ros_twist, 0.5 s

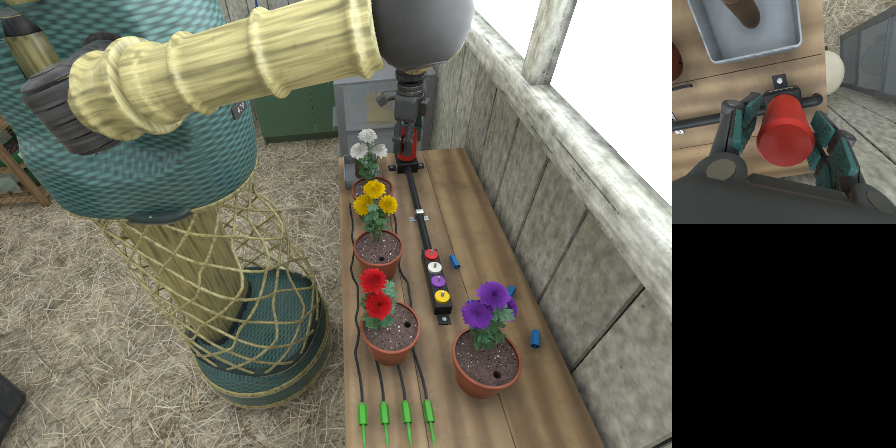R 539 242 88, 0 1 -100, 22 98 1, 66. Camera 610 -649 657, -23 67 -70, 97 24 -9

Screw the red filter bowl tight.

twist: {linear: {x: 0.001, y: 0.000, z: -0.001}, angular: {x: 0.00, y: 0.00, z: 0.01}}
gripper: {position: 0.026}
